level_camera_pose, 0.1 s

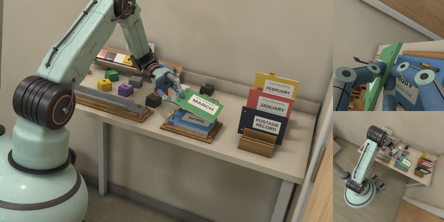R 92 593 1142, 58 22 -78, -10 97 21, 1, tips 0 -12 146, 5 4 145, -5 5 144. Base. Camera 698, 4 49 87, 100 -7 0
R523648535558522422490597521001t500500500i500500500m500500500 B500500500

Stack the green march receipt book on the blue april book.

R521652537559517421485598511028t500525484i472482474m527483476
